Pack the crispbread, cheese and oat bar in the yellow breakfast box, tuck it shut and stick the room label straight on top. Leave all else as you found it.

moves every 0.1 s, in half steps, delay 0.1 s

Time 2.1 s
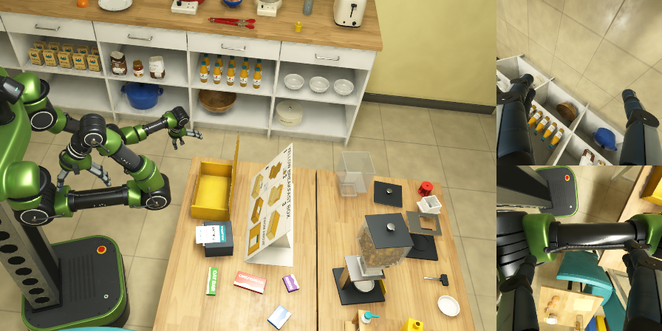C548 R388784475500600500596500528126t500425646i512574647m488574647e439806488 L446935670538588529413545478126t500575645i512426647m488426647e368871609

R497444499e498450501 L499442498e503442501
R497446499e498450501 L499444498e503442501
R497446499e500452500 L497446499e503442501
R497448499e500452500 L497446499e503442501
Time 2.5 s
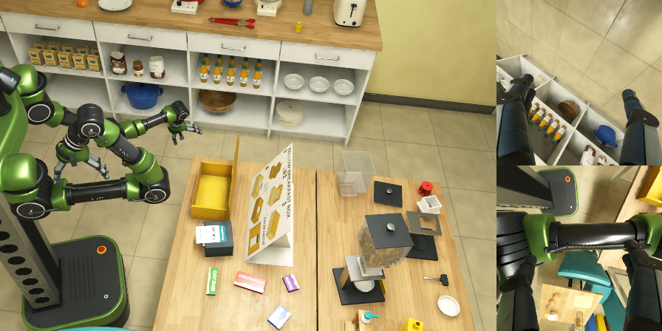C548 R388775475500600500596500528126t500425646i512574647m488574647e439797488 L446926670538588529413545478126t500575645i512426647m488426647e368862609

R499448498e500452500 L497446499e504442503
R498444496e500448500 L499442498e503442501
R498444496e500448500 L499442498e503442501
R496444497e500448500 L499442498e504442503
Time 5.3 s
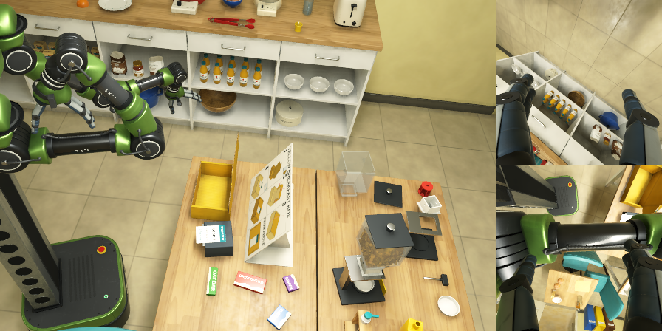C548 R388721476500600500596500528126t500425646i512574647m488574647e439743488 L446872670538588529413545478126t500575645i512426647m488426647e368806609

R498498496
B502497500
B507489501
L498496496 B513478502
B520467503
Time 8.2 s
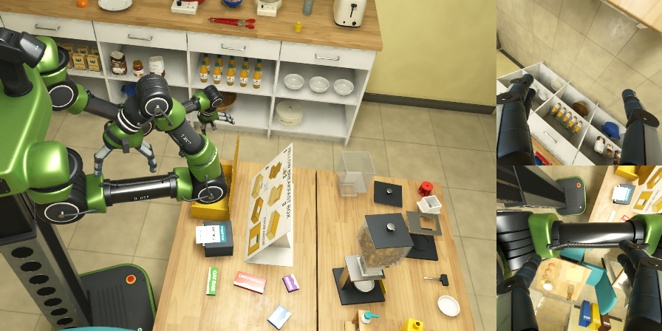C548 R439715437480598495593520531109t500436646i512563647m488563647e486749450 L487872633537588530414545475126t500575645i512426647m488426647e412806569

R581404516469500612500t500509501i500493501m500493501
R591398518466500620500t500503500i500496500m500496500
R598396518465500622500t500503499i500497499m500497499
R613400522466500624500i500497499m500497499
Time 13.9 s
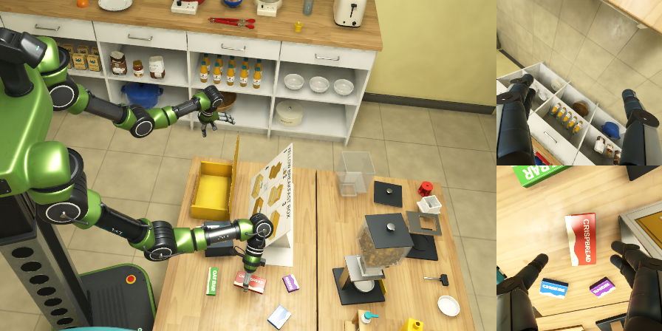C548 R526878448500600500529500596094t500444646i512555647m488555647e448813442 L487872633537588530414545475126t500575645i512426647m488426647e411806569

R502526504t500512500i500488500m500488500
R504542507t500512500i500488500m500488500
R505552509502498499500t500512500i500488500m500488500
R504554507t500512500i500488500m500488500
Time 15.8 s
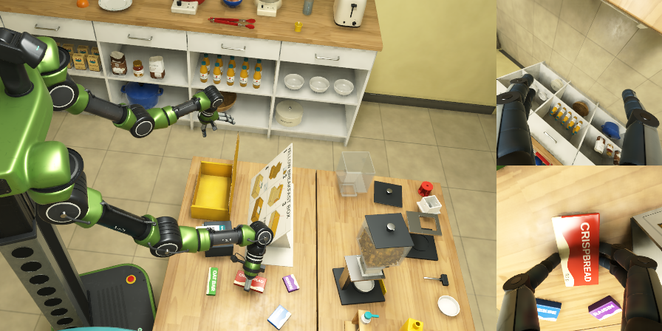C548 R527890450500600501528499596052t500465645i512535646m488535646e451811443 L487872633537588530414545475126t500575645i512426647m488426647e411806569

R464416526500472496500
R436416550500452496500
R407424572500434496500
R388434588498426496500
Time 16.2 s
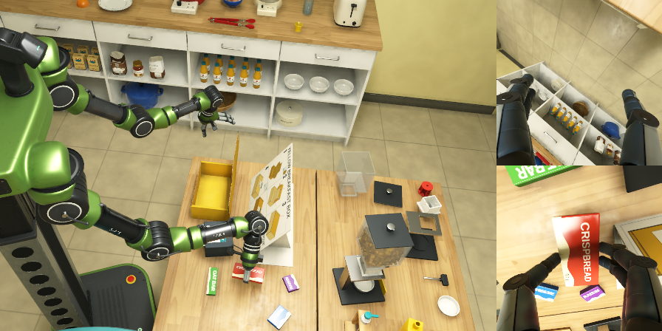C548 R521877455502600501512499599052t500465645i512535646m488535646e438819443 L487872633537588530414545475126t500575645i512426647m488426647e411806569

R380446598497424499500
R378458603497426504500
R381468608497428506500
R384476614496428509500
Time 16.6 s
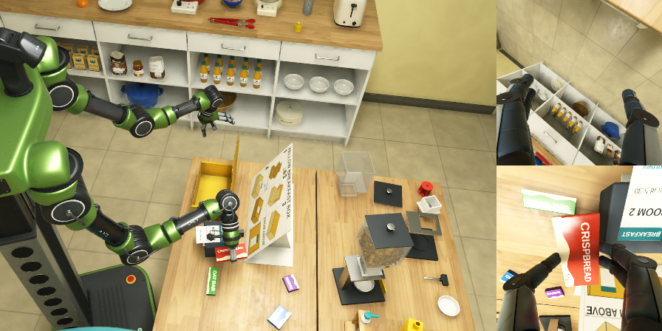C548 R502868472503600500470500595052t500465645i512535646m488535646e421825444 L487872633537588530414545475126t500575645i512426647m488426647e412806569

R392482621496428509500
R401486629497428511500
R420490640498428510500
R441492649499428507500
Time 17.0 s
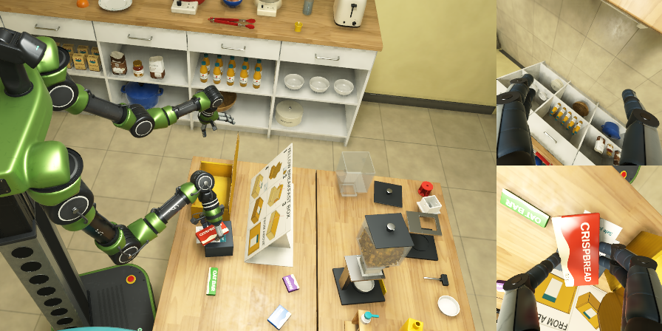C548 R485865492498600497435501576052t500465645i512535646m488535646e414826447 L487872633537588530414545475126t500575645i512426647m488426647e412806569

R467496656500432504500
R486500661501436502500
R503502664504440498500
R513504661505442497500
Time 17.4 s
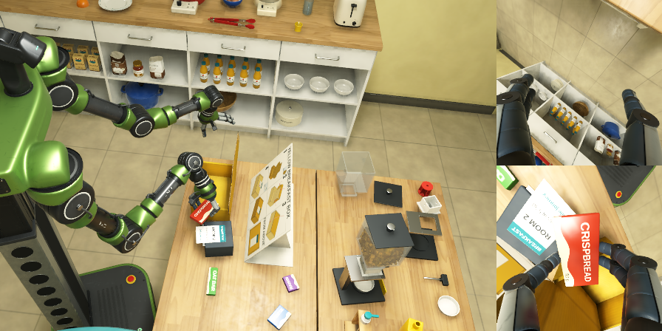C548 R480865517497600495411499546052t500465645i512535646m488535646e417822460 L487872633537588530414545475126t500575645i512426647m488426647e412806569

R521506652507448496500
R527506637508454498500
R527504610508464498500
R522500581509474500500
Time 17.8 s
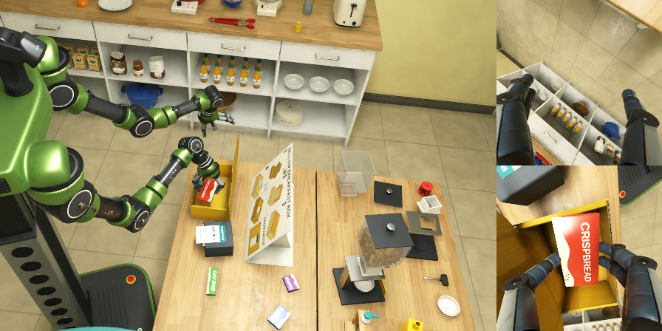C548 R483866542499600497402500518052t500465645i512535646m488535646e423813474 L487872633537588530414545475126t500575645i512426647m488426647e412806569

R515500546508484498500
R509498520
hold
hold
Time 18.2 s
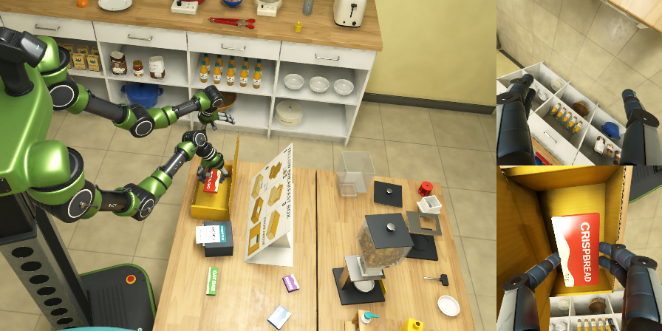C548 R486867550500600500400500509052t500465645i512535646m488535646e424811477 L487872633537588530414545475126t500575645i512426647m488426647e412806569

hold
hold
R502512499
R503528501
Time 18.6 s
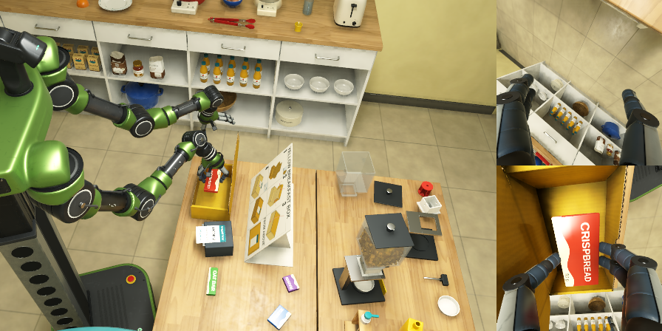C548 R486867551500600500400500509052t500465645i512535646m488535646e424811477 L487872633537588530414545475126t500575645i512426647m488426647e412806569

R505552502
R505572502
R503586501
R500588500
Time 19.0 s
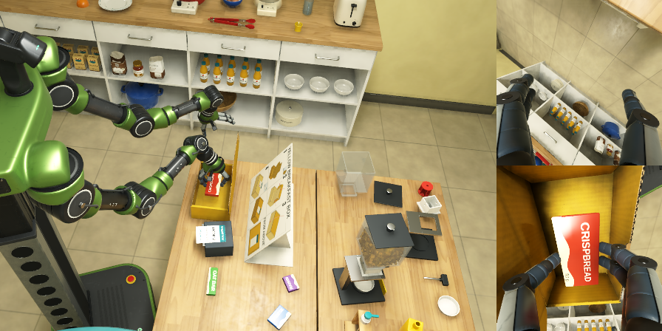C548 R487878551500600500400500509052t500465645i512535646m488535646e426809479 L487872633537588530414545475126t500575645i512426647m488426647e412806569

R499580498
R498566496
R498546496
R497532495501500502500
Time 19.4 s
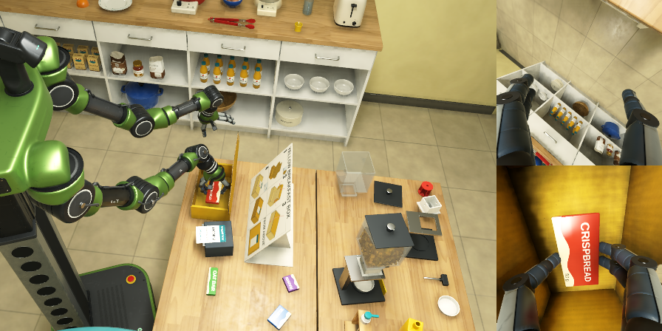C548 R487890551500600500400500509052t500465645i512535646m488535646e428806482 L487872633537588530414545475126t500575645i512426647m488426647e412806569

R498518496
hold
hold
hold
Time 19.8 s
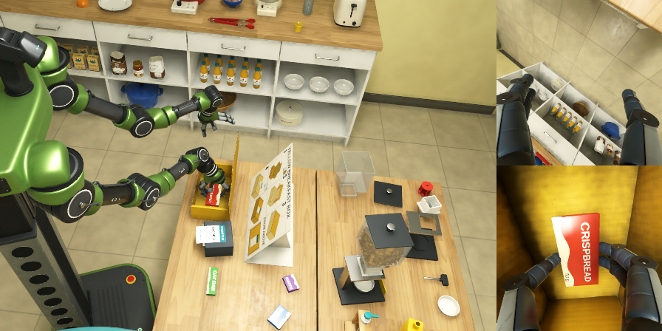C548 R487892551499600500400499509052t500465645i512535646m488535646e429804483 L487872633537588530414545475126t500575645i512426647m488426647e412806569

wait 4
R497498495
hold
hold
hold
R498496496t500511498i500490498m500490498
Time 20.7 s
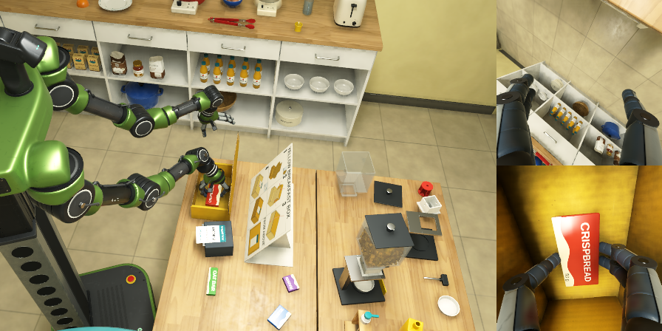C548 R487892551499600500400499509052t500465645i512535646m488535646e428805483 L487872633537588530414545475126t500575645i512426647m488426647e412806569

R498492496t500504500i500497500m500497500
R498478496t500499500i500501500m500501500
R498462496t500498500i500502500m500502500
R499440498t500497500i500503500m500503500
R498426496t500496500i500504500m500504500
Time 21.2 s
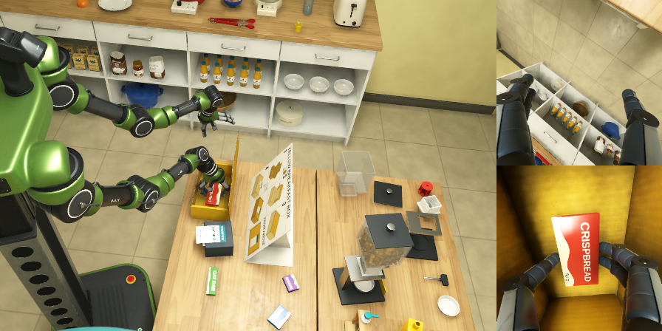C548 R487887551499600500400499509058t500462645i512537646m488537646e427807481 L487872633537588530414545475126t500575645i512426647m488426647e412806569

R498416496t500488500i500511500m500511500
R497414495t500484500i500515500m500515500
R489414488499504498500
R482418474496514497500m500507500
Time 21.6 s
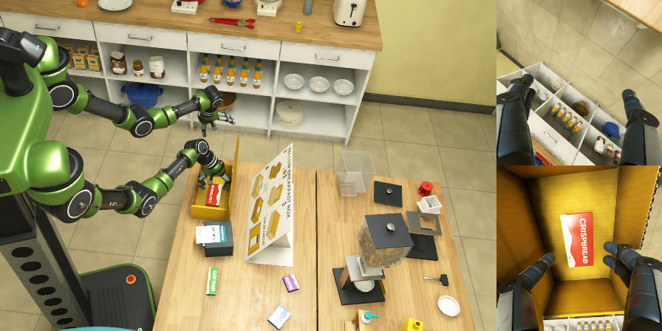C548 R487876551499600501400499509083t500449645i512549647m488549647e425810477 L487872633537588530414545475126t500575645i512426647m488426647e412806569

R473428435495534496500
R468440397496552493500
R472456366495566491500
R483468348495572491500
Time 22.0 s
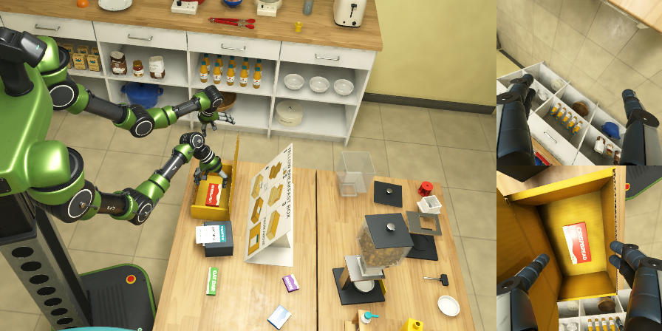C548 R483864540502600499404503528090t500446645i512553647m488553647e420817469 L487872633537588530414545475126t500575645i512426647m488426647e412806569

R499480340494572494500
R516488338493568495500
R536492341491558500500
R555496347490546503500
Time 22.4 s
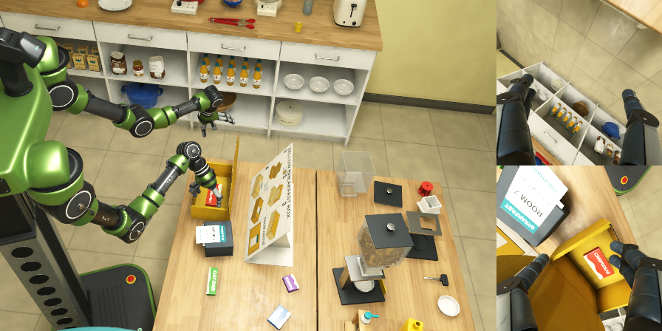C548 R483861515505600495422507562090t500446645i512553647m488553647e418823458 L487872633537588530414545475126t500575645i512426647m488426647e412806569

R572498353490534507500
R584502359491524509500
R594504365492516511500
R597506367493508513500
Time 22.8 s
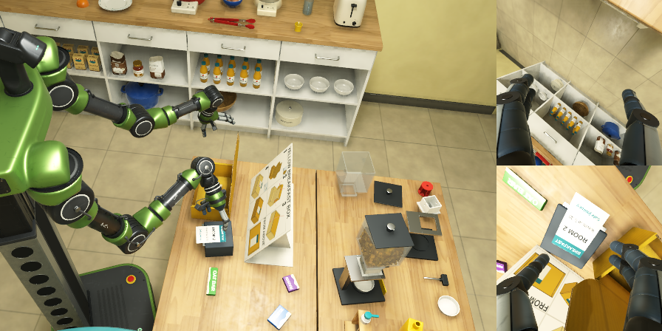C548 R495860491499600490435507576090t500446645i512553647m488553647e423823451 L487872633537588530414545475126t500575645i512426647m488426647e412806569

R601508370494502514500
R602510372496498514500
R602512372498494510500
R602512372501492506500
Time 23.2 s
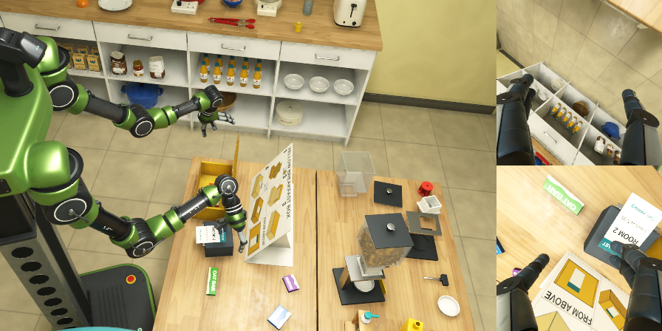C548 R512862471491599487436504577090t500446645i512553647m488553647e432821447 L487872633537588530414545475126t500575645i512426647m488426647e412806569

R602514372505490504500
R600516372505488502500
R600518372508486498500
R600520372511486494500
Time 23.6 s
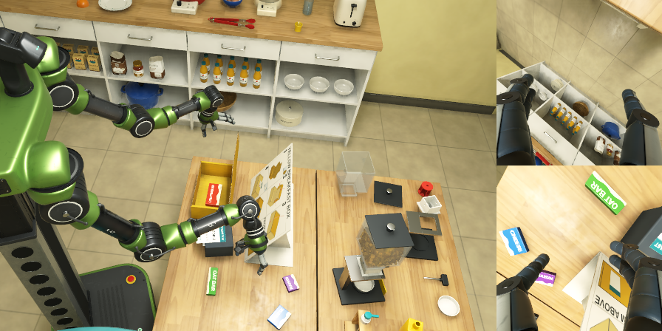C548 R528865450488599489432500573090t500446645i512553647m488553647e442817441 L487872633537588530414545475126t500575645i512426647m488426647e411806569

R597522372512486489500
R595526373513486486500
R586534380513486482500
R575540394511488483500
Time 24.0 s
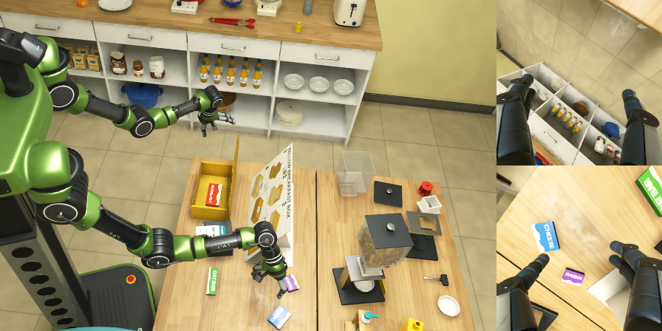C548 R545869429492600495426498567091t500446645i512553647m488553647e450813432 L487872633537588530414545475126t500575645i512426647m488426647e411806569

R553544425508492485500
R529544457
R514532484503496494500
R503518496
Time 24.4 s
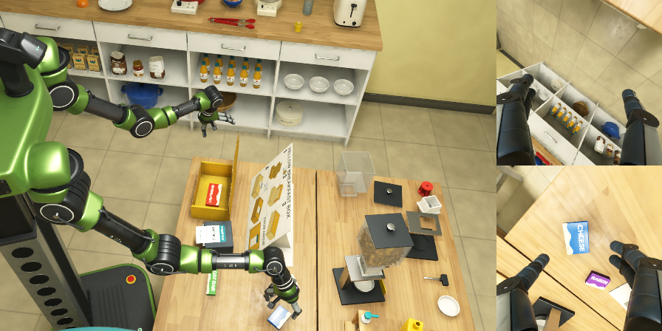C548 R554876417499600499423500564091t500445645i512553647m488553647e454810428 L487872633537588530414545475126t500575645i512426647m488426647e411806569

hold
hold
hold
R497498499
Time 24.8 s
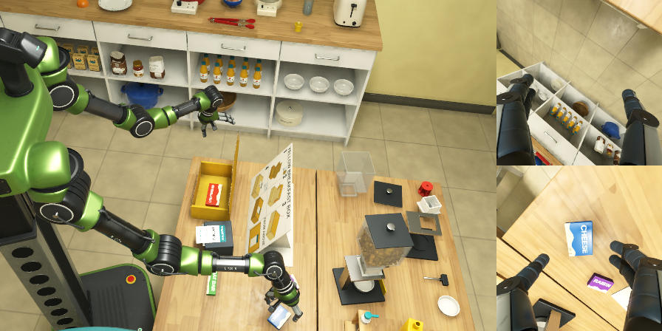C548 R554878417500600500422500563091t500445645i512553647m488553647e454810428 L487872633537588530414545475126t500575645i512426647m488426647e411806569

hold
hold
R496498502
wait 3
R497512499500504500500t500505500i500496500m500496500
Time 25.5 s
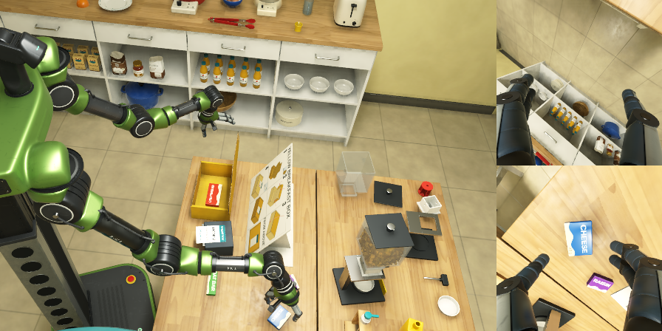C548 R554878418500600500422500563091t500445645i512553647m488553647e454810428 L487872633537588530414545475126t500575645i512426647m488426647e411806569

R495526498t500513500i500488500m500488500
R493542499500506500500t500513500i500488500m500488500
R492552498500508500500t500512500i500488500m500488500
R495554498t500512500i500488500m500488500
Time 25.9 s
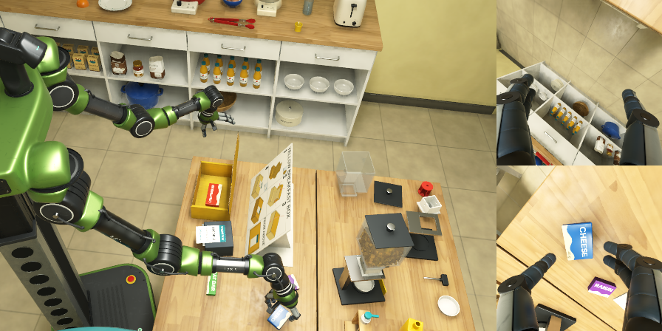C548 R553884417500600500424500566065t500459645i512541647m488541647e455809428 L487872633537588530414545475126t500575645i512426647m488426647e411806569

R495550498t500507500i500493500m500493500
R495542498499502498500t500505500
R496536500t500503500i500497500m500497500
R497522499t500503500
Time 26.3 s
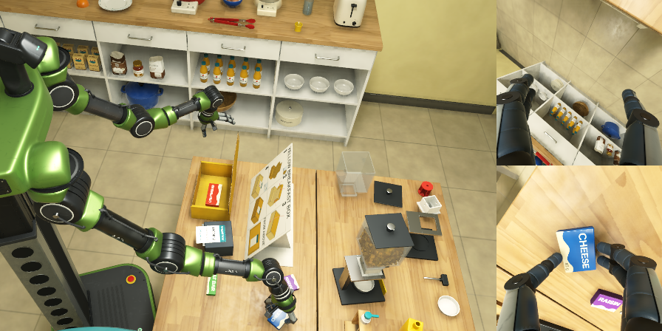C548 R553891417500600500426501567051t500466645i512534647m488534647e458807428 L487872633537588530414545475126t500575645i512426647m488426647e411806569

Rt500506499i500496499m500495499
hold
Rt500508498i500495499m500494499
Rt500509498i500494499m500493499
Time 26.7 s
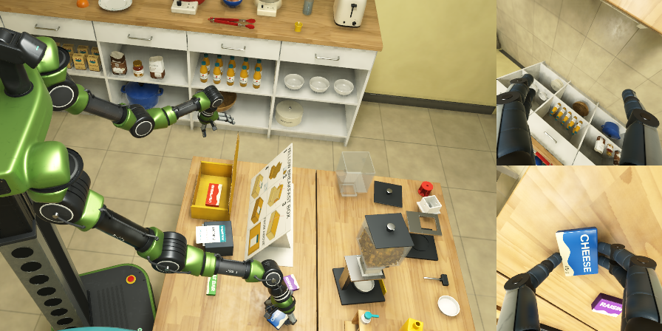C548 R553893417501600500426501567051t500466645i512534646m488534647e458806428 L487872633537588530414545475126t500575645i512426647m488426647e412806569

Ri500493499
Rt500510498i500492499m500492499
hold
Rt500512498i500491499m500490499
hold
R496490500t500513497i500490498m500489498
R496474500
R496450500t500515497i500488498m500488498
R495428503
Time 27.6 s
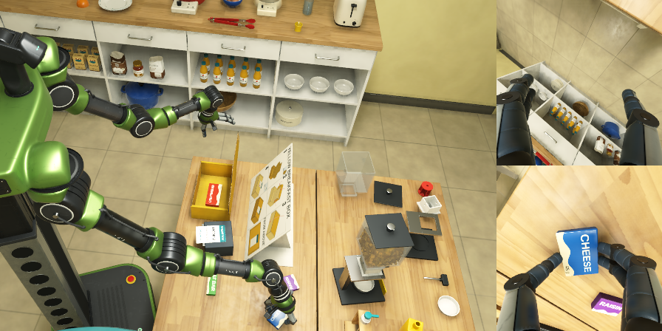C548 R553891417500600500426500567050t500467645i512534646m488534647e456808428 L487872633537588530414545475126t500575645i512426647m488426647e411806569

R481418519496500502500
R457416548492498506500
R434422576487498509500
R415432599482498509500
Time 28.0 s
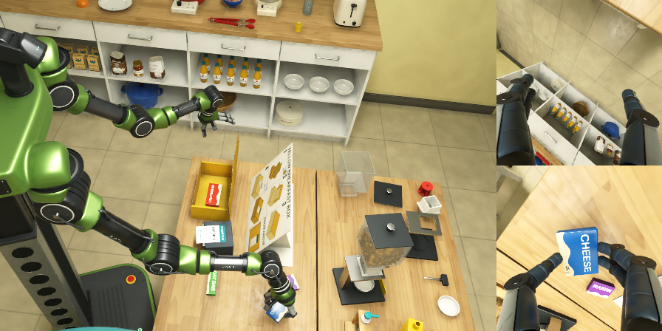C548 R549878422499600497426501567050t500467645i512534646m488534647e449814431 L487872633537588530414545475126t500575645i512426647m488426647e411806569

R401446613480498509500
R394456620480498506500
R390464622481498503500
R387468621483498502500
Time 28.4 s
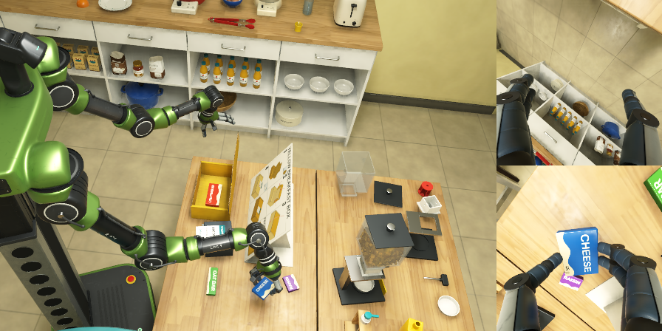C548 R534870440496599486425506565050t500467645i512534646m488534647e437820439 L487872633537588530414545475126t500575645i512426647m488426647e411806569

R387470621484496499500
R386472619485496497500
R386474619486494496500
R385476620490492494500
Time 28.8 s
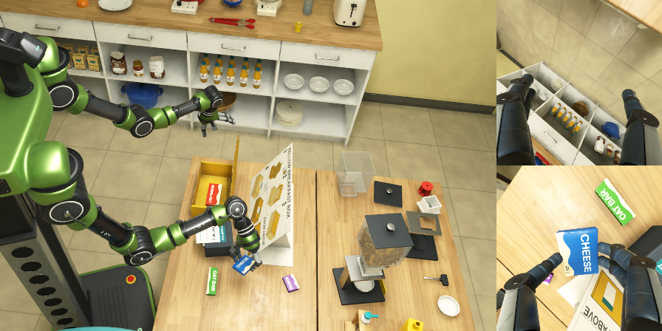C548 R513864462498597476423514562050t500467645i512534646m488534647e426824444 L487872633537588530414545475126t500575645i512426647m488426647e412806569

R386480622492490493500
R389482624495488491500
R396488628498484492500
R406492634502480495500t500515497m500487497
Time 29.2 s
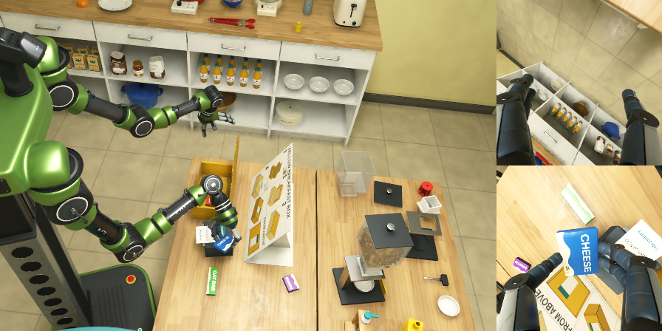C548 R498861479504596473421520557050t500467645i512534646m488534647e417826448 L487872633537588530414545475126t500575645i512426647m488426647e412806569

R420500640505476497500
R436506649507472501500
R455510655510468506500
R473514659514464509500
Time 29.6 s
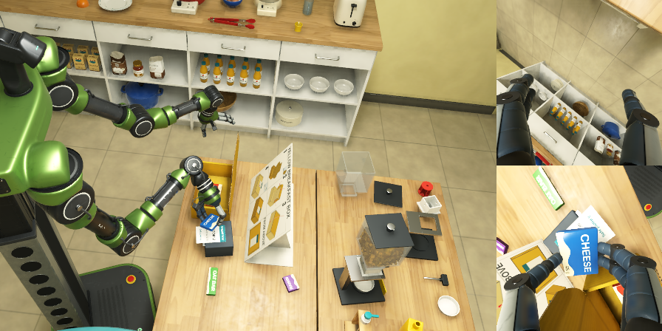C548 R485862506509597476413519544050t500467645i512534646m488534646e415824456 L487872633537588530414545475126t500575645i512426647m488426647e412806569

R489516659517462511500
R501518660520460512500
R512516655521460514500
R518514645523462513500
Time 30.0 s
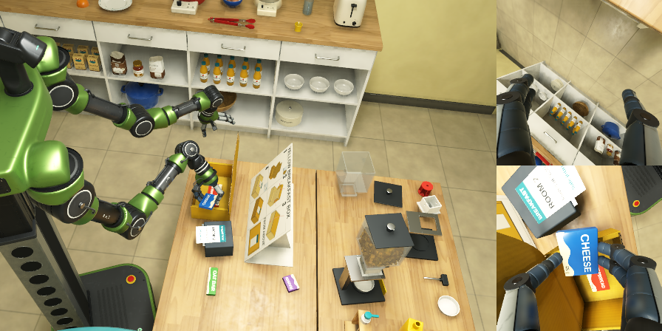C548 R484865529507599485405511528050t500467645i512534646m488534646e420817469 L487872633537588530414545475126t500575645i512426647m488426647e412806569

R520512623523468513500
R518508594522476511500
R515504562517484507500
R511500533511492503500
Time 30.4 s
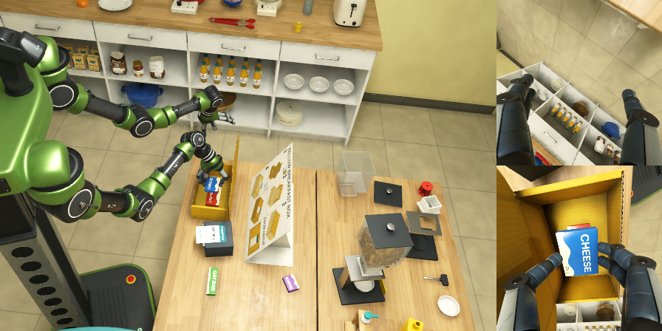C548 R486867549502600497401502512050t500467645i512534646m488534646e425810478 L487872633537588530414545475126t500575645i512426647m488426647e412806569

hold
R501498502
hold
hold
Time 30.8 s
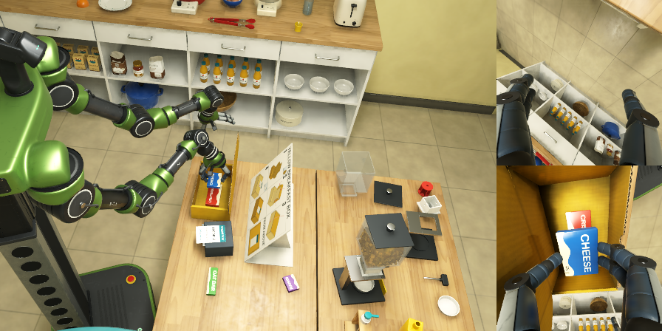C548 R487867552501600500400501510050t500467645i512534646m488534646e425809479 L487872633537588530414545475126t500575645i512426647m488426647e412806569

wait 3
R500498496
hold
hold
R499498498
hold
hold
R495514496
R494534492
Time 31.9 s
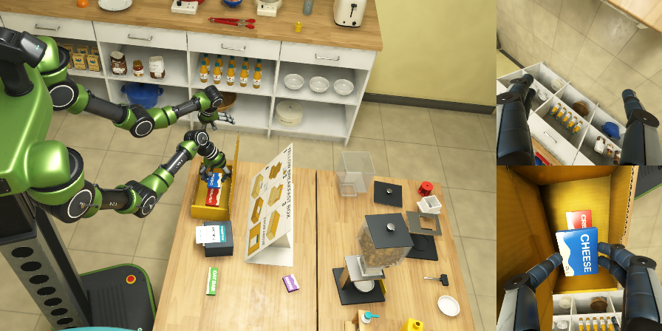C548 R488868552501600500400501510050t500467645i512534646m488534646e426809479 L487872633537588530414545475126t500575645i512426647m488426647e412806569

R491562491
R491580491
R492584493
R495576496
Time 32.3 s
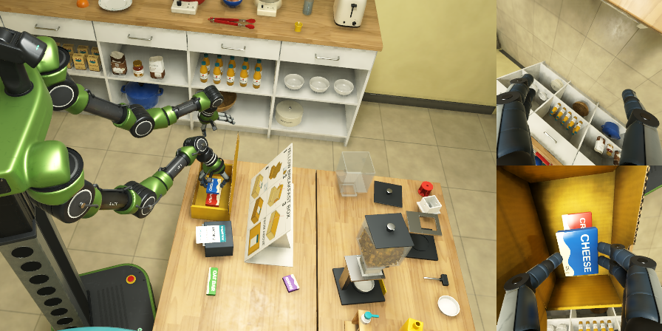C548 R486879551501600500400501510050t500467645i512534646m488534646e425809479 L487872633537588530414545475126t500575645i512426647m488426647e412806569

R498558496
R498540496
R498522496
hold
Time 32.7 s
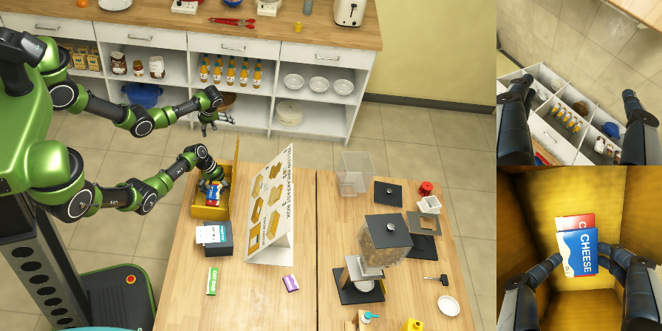C548 R486888551501600500400501510050t500467645i512534646m488534646e426807481 L487872633537588530414545475126t500575645i512426647m488426647e412806569

hold
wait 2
Rt500508499i500494499m500493499
R498492496t500500501i500499500m500499500
R498478496t500499500i500502500m500502500
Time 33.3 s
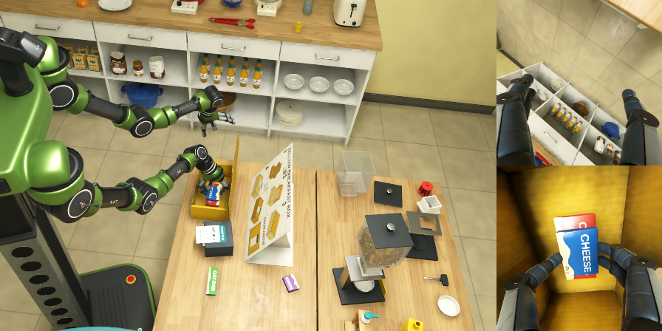C548 R486888551501600500400501510051t500466645i512534646m488534646e426807481 L487872633537588530414545475126t500575645i512426647m488426647e412806569

R498460496t500498500i500503500m500503500
R498440496t500497499i500504500m500504500
R498424496t500492500i500508500m500507500
R496416493i500506500
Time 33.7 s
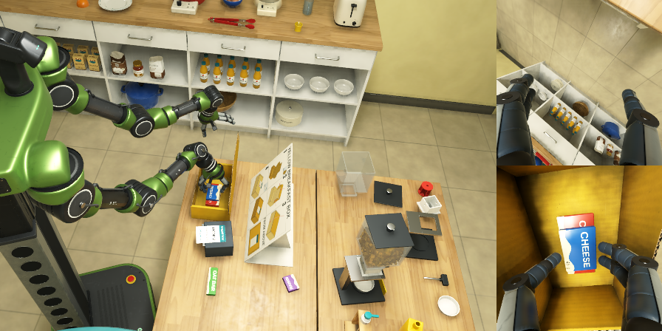C548 R486881551501600500400501510058t500463645i512537646m488538647e425810478 L487872633537588530414545475126t500575645i512426647m488426647e412806569

R494412485500498500500i500504500
R485416454500494496500
R477422417499490494500t500499500i500501500
R472436379500488491500t500499500
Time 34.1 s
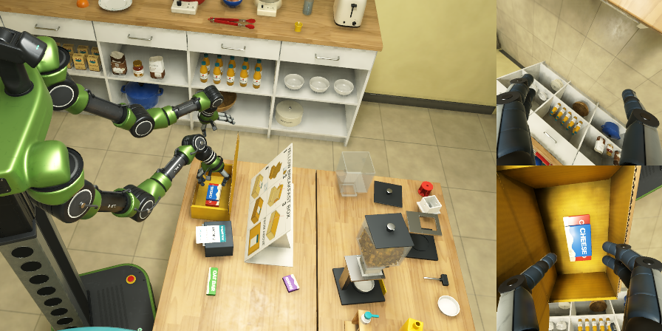C548 R485868547502600500400502508069t500457645i512542646m488542647e421815471 L487872633537588530414545475126t500575645i512426647m488426647e412806569

R476448352502488492500
R479462337503490494500
R485472331504490495500
R491484328504492498500
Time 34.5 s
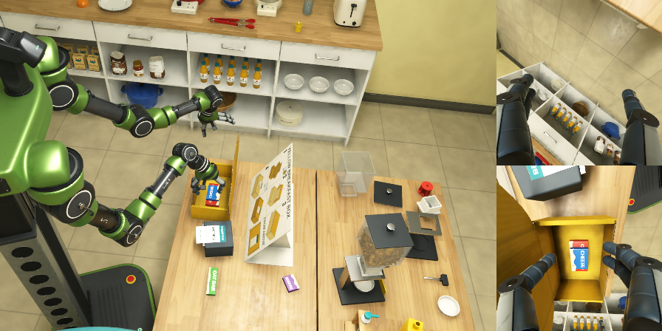C548 R482859524507600503400506502069t500456645i512542646m488543647e412826451 L487872633537588530414545475126t500575645i512426647m488426647e412806569

R495492328501494502500
R502502329500498504500
R509512332499500507500
R517524335498502508500
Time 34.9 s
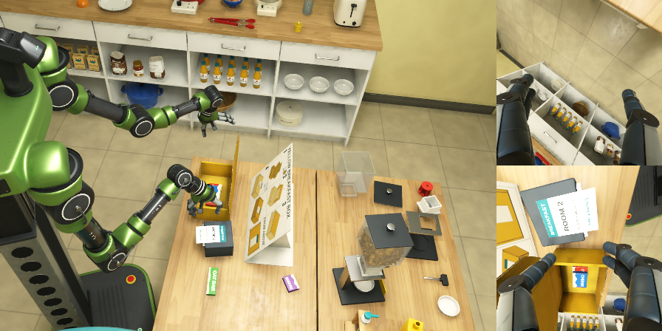C548 R482858497505600504400506499069t500456645i512543646m488543647e402830433 L487872633537588530414545475126t500575645i512426647m488426647e412806569

R522534337496502509500
R529544340495504507500
R531552345496506505500
R532562359495508503500
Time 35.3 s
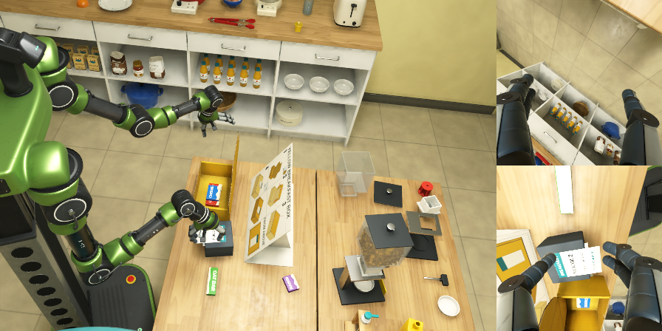C548 R486864470500600503400500500069t500456645i512543646m488543647e394830427 L487872633537588530414545475126t500575645i512426647m488426647e412806569

R528568377496508500500
R519568413
R511558449
R504540478
